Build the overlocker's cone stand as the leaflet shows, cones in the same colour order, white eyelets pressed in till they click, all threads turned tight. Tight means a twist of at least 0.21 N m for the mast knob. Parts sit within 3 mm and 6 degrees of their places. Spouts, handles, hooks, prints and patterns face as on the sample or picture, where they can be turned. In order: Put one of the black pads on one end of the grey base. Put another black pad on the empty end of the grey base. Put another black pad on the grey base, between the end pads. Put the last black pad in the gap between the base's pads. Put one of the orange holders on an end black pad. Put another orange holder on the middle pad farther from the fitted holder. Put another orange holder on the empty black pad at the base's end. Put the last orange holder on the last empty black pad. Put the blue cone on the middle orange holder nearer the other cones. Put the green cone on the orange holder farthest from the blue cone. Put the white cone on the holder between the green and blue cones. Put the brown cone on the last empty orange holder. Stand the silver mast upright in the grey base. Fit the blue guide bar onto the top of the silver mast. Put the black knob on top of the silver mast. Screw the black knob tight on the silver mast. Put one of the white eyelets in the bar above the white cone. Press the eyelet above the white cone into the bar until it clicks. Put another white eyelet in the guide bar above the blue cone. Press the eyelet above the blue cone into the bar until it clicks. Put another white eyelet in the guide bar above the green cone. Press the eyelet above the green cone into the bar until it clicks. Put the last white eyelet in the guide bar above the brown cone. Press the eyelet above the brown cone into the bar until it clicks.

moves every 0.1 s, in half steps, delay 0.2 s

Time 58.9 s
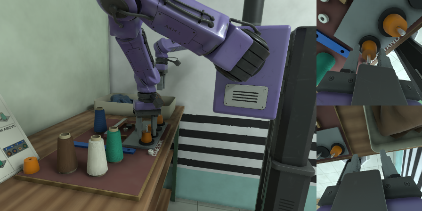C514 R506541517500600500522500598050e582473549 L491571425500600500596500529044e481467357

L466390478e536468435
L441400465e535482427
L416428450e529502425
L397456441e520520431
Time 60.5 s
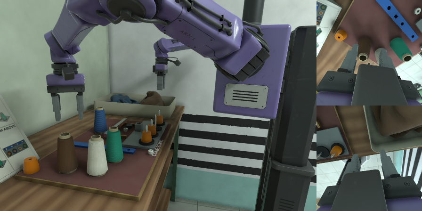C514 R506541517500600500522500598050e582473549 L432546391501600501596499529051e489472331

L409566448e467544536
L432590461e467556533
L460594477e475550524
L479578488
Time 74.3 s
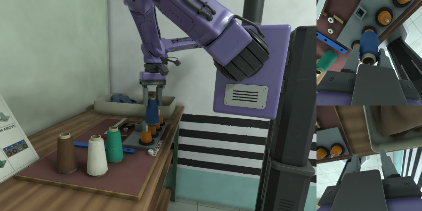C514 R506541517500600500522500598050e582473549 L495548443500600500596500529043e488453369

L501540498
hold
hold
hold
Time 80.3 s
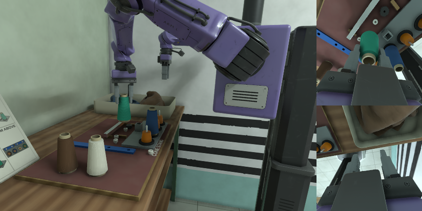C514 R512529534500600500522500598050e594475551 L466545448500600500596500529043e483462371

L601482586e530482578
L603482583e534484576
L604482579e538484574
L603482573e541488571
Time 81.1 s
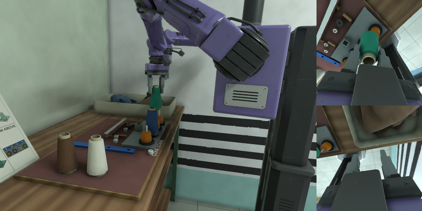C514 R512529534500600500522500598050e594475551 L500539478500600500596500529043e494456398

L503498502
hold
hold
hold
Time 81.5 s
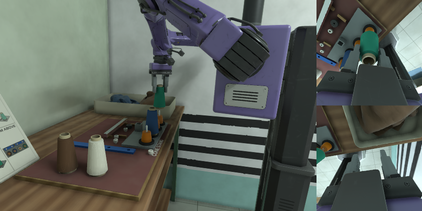C514 R512528533500600500522500598050e594475551 L503539480500600500596500530043e496456401

L501516498
L501534498
L501556498
L500566500
L500570500e487534518
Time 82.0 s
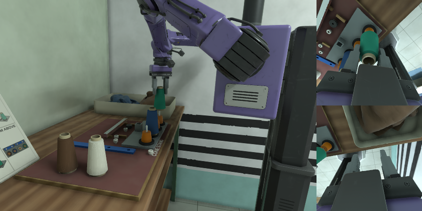C514 R512528534500600500522500598050e594475551 L503541480500600500596500529043e496457401

L500566500
L501556498
L501540498
hold
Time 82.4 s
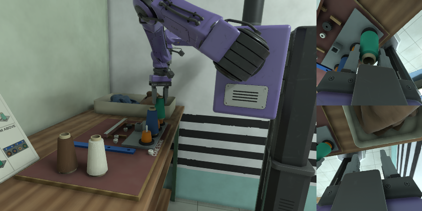C514 R512529534500600500522500598050e594475551 L503553480500600500596500529043e495461404

L498508499
hold
hold
hold
L500500500500500500510
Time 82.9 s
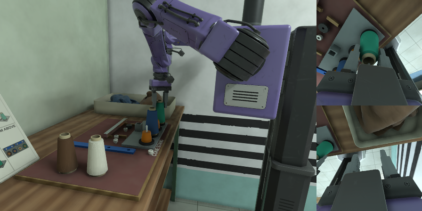C514 R512528534500600500522500598050e594475551 L504557480500600500596500529043e494464406

hold
hold
hold
L500496500
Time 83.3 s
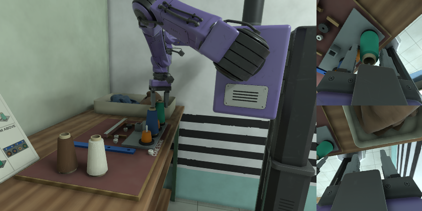C514 R512529534500600500522500598050e594475551 L503557480500600500596500529053e494464405

L500480500
L500456497
L495424487
L488402469500500500507e500454448
L472410439e488454420
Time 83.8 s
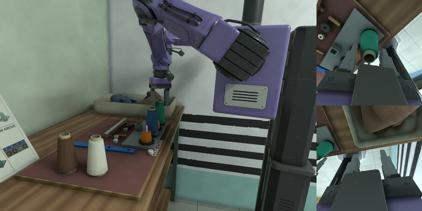C514 R512529534500600500522500598050e594475551 L503555480500600500596500529053e494462405

L460436408e479462399
L451470386e474472385
L446494376e474484381
L446508373e477496381
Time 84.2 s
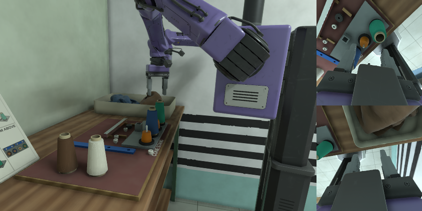C514 R512529534500600500522500598050e594475551 L500540472500600501596500529060e493455393

L445514370e481504378
L445516370e487510377
L445516370e492516377
L445516370e501522375
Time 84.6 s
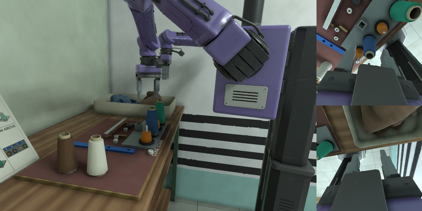C514 R512529534500600500522500598050e594475551 L490540451500600501596500529060e489453373

L445516370e509528374
L447516371e517536377
L446516373e523542379
L446516373e529548383
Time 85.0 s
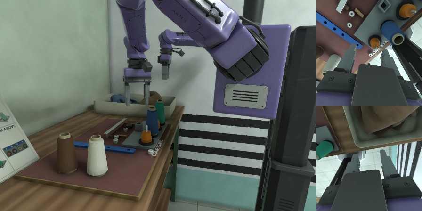C514 R512529533500600500522500598050e594475551 L480543428500600501596500529060e488456352

L444516372e536556383
L445518370
L445518370
L446516373
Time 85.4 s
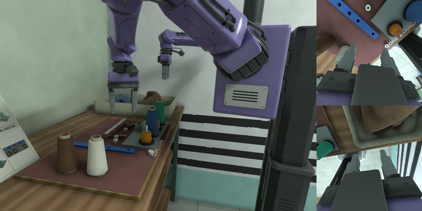C514 R512528533500600500522500598050e594475551 L470545407500600501596500529060e493464332

L447516378
L457514398e542574437
L467512422
L482508453
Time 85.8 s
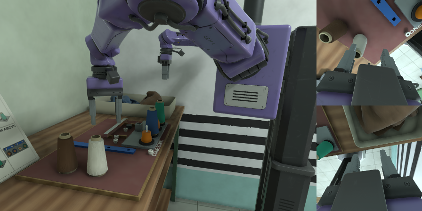C514 R512528533500600500522500598050e594475551 L462547389500600501596500530060e501476315

L490504476
hold
hold
L500500500
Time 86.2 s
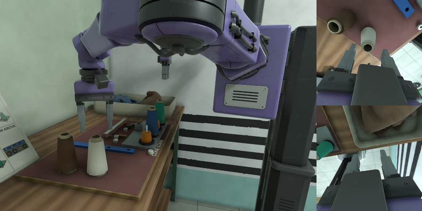C514 R512528533500600500522500598050e594475551 L458548379500600501596500529060e505484309

hold
L500508500
L500522497
L498542496
L498560496
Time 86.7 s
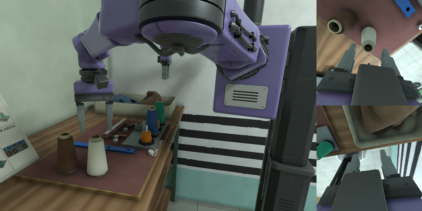C514 R512528533500600500522500598050e594475551 L458549378500600500596500529060e505484310

L498562496
L500556497
L501538498
L500522500
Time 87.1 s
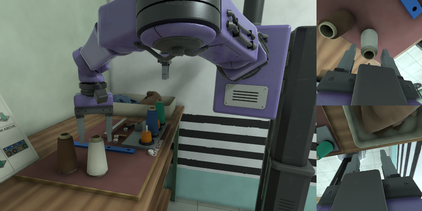C514 R512528533500600500522500598050e594475551 L458558378500600500596500529060e504485310

hold
hold
hold
L500500500500500500477
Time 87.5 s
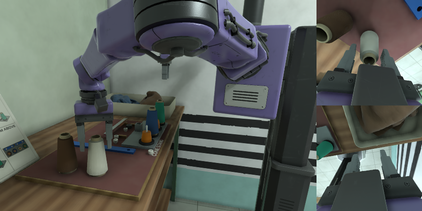C514 R512528533500600500522500598050e594475551 L458562378500600500596500529060e503485311

hold
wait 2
L502498501
L500482503
L505462511
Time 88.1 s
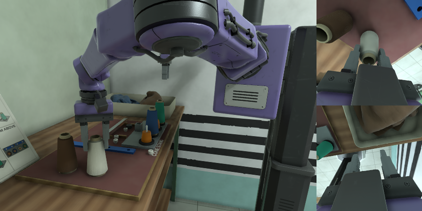C514 R512528533500600500522500598050e594475551 L458562378500600500596500529043e503485311

L511448540
L521444574
L529452604e451424568
L532462621
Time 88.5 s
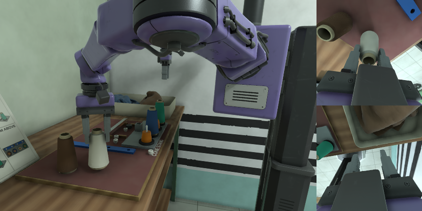C514 R512528533500600500522500598050e594475551 L458558379500600500596500530043e503483311

L534472628
L534476628
L534478628e457446609
L534478628e463456611
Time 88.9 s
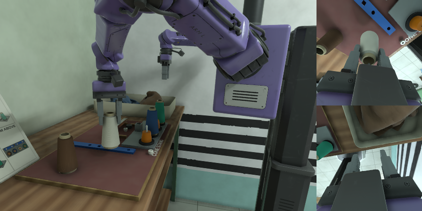C514 R512529534500600500522500598050e594475551 L464550400500600499596500529043e495470324

L536478629e469464613
L536476629e476466616
L536476629e484472616
L536476629e488478617
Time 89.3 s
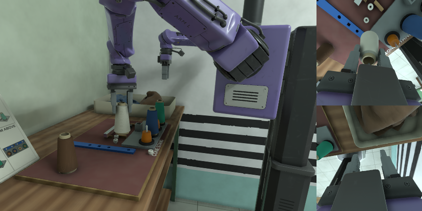C514 R512528533500600500522500598050e594475551 L470546421500600499596500529043e488461343

L536476629e495484617
L537476627e502488614
L548478622e510490610
L563478611e517490600
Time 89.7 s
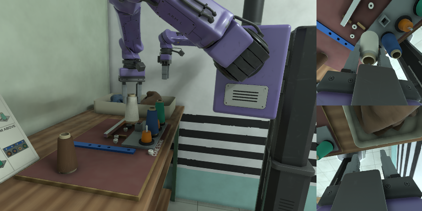C514 R512528533500600500522500598050e594475551 L476543442500600499596500529043e486457363

L585482585
L600486556
L595490526
L574494506
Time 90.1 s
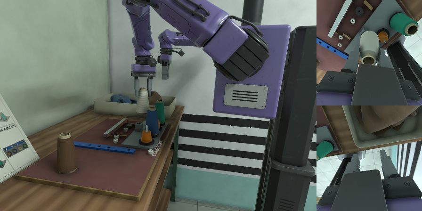C514 R512529534500600500522500598050e594475551 L487539460500600500596500529043e489455380

L544498497
hold
hold
hold
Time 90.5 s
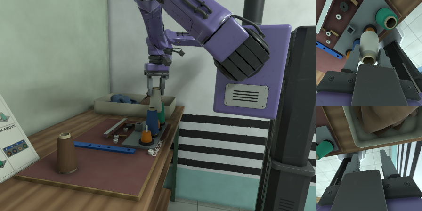C514 R512528533500600500522500598050e594475551 L499539462500600500596500529043e493451384

hold
L501498498
L501508498
L501524498e491512506
L500544500e488520513
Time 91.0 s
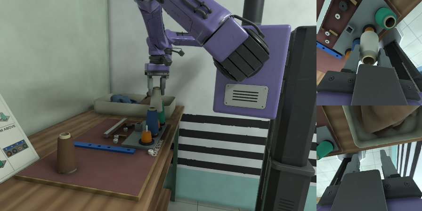C514 R512528534500600500522500598050e594475551 L499539461500600500596500529043e493451384

L500560500e484526518
L500568500e487528522
L501572498e487530522
L501562498
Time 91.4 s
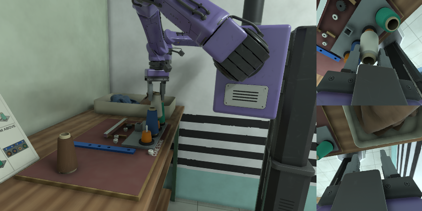C514 R512528534500600500522500598050e594475551 L499546462500600500596500529043e491453386

L501548498
L500528500
L500514500
hold
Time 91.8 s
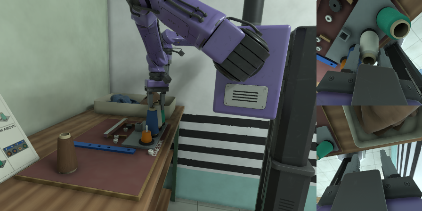C514 R512529534500600500522500598050e594475551 L499555461500600500596500529043e490458390

hold
L500502500500500500510
hold
hold
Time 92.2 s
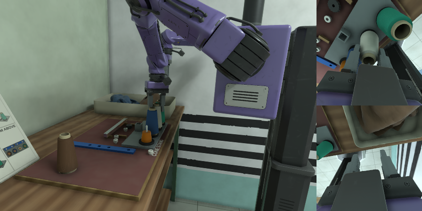C514 R512528533500600500522500598050e594475551 L499557461500600500596500529043e489458390

hold
L501496498
L501476498
L498452496
L489420487e509468460
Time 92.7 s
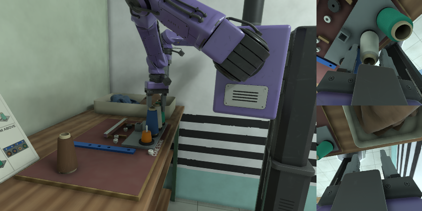C514 R512529534500600500522500598050e594475551 L499557462500600500596500529053e489458391

L478402472500500500507e507464439
L456412444e500472414
L436440418e494484398
L423476398e487502390
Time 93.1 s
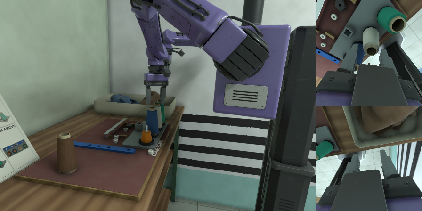C514 R512529534500600500522500598050e594475551 L498547460500600500596500529059e491454385

L416498391e486514389
L414512387e487524390
L414516387e492530394
L414518387e498534396
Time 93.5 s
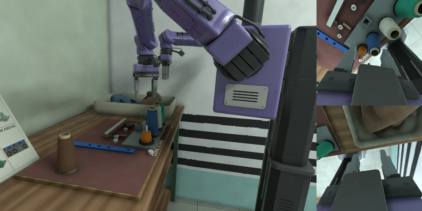C514 R512528533500600500522500598050e594475551 L486539445500600501596500529060e489452367

L414518387e502538401
L412518386e507540404
L412518386e512542410
L412518386e515544417
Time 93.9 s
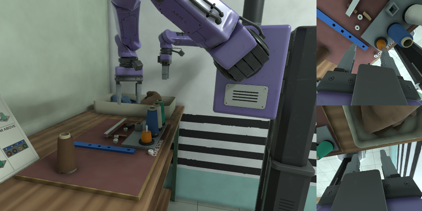C514 R512529533500600500522500598050e594475551 L472542427500600501596500529060e488458349

L412518389e516546426
L412516389e516546433
L414518387
L414518387
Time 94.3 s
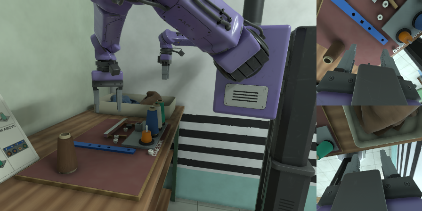C514 R512528533500600500522500598050e594475551 L457544409500600501596500529060e490465335

L416518391
L429514407
L447510430
L469506458
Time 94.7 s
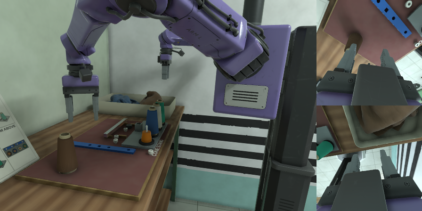C514 R512528533500600500522500598050e594475551 L443547390500600501596500529060e493472326

hold
hold
L498500499
hold
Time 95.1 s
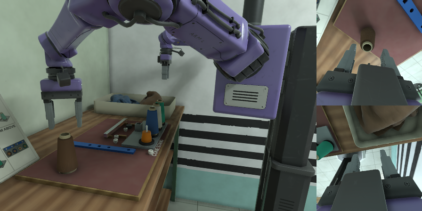C514 R512528533500600500522500598050e594475551 L436548382500600500596500529060e494474323

hold
L498516499
L497532498e492518501
L496554495
L496564495
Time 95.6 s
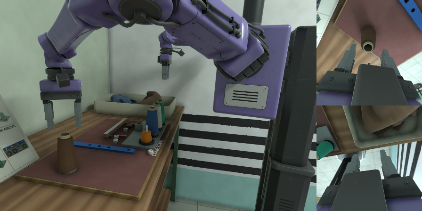C514 R512528533500600500522500598050e594475551 L435549381500600500596500529060e494474323

L498562496
L500548500
L502530501
hold
